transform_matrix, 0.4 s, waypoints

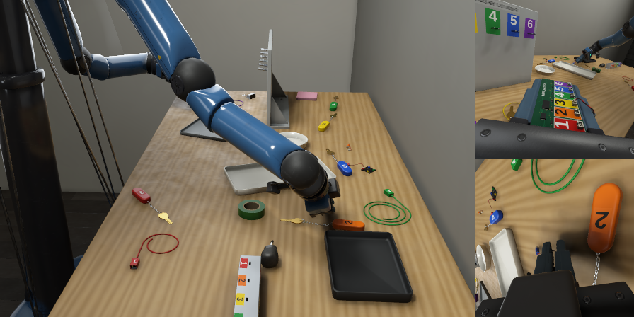R 263 -722 22, 69 17 -71, -50 -60 -62, 8. L 479 40 142, 0 -100 0, -100 0 0, 37. Base. Camera -595 -1314 617, 63 65 -42, 72 -70 -1
right matrix: 0.529 -0.498 0.687 0.263 -0.782 -0.602 0.165 -0.722 0.331 -0.625 -0.707 0.022; gripper: 0.008
left matrix: 0.003 -1.000 -0.001 0.479 -0.003 0.001 -1.000 0.040 1.000 0.003 -0.003 0.142; gripper: 0.037
base: 0.000 0.000 0.000

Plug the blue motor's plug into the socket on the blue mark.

right matrix: 0.560 -0.552 0.618 0.263 -0.751 -0.653 0.098 -0.720 0.349 -0.519 -0.780 0.023; gripper: 0.009
left matrix: 0.012 -1.000 0.007 0.479 -0.013 -0.008 -1.000 0.040 1.000 0.012 -0.013 0.142; gripper: 0.026
base: 0.001 0.000 0.001
